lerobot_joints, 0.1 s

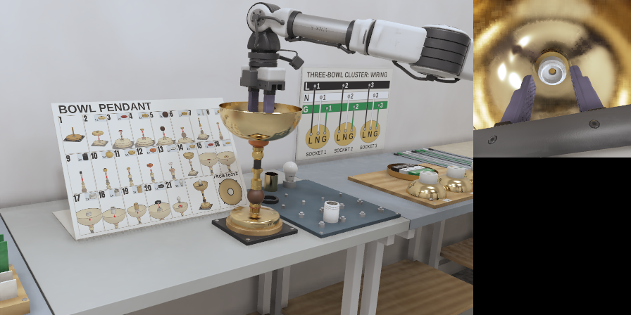R joints -88 100 86 64 83 98 115, 603 524 256, 0 0 -100, -100 3 0, 44. Torso joints 651. Base. Camera -248 1183 425, 80 -56 -23, -57 -82 4
{"j1.pos": -87.8, "j2.pos": 100.0, "j3.pos": 86.1, "j4.pos": 64.0, "j5.pos": 82.7, "j6.pos": 97.8, "j7.pos": 114.8, "grip.pos": 40, "t1.pos": 650.7, "forward.pos": 0.0, "left.pos": 0.0, "turn_left.pos": 0.0}

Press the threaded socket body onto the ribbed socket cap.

{"j1.pos": -87.0, "j2.pos": 103.6, "j3.pos": 84.3, "j4.pos": 61.7, "j5.pos": 80.5, "j6.pos": 101.8, "j7.pos": 114.5, "grip.pos": 45, "t1.pos": 650.7, "forward.pos": 0.0, "left.pos": 0.1, "turn_left.pos": 0.0}
